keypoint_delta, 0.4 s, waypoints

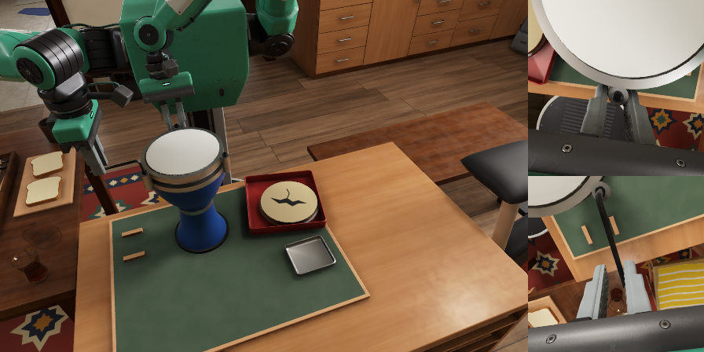R -328 433 516, 1 100 0, 17 0 -99, 17. L -221 482 695, 11 94 -33, -96 0 -29, 18. Base. Camera 753, -3 68 74, 100 4 0

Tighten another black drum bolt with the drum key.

R501500500501501487497501513 L500501500516500505483501495 B500500500
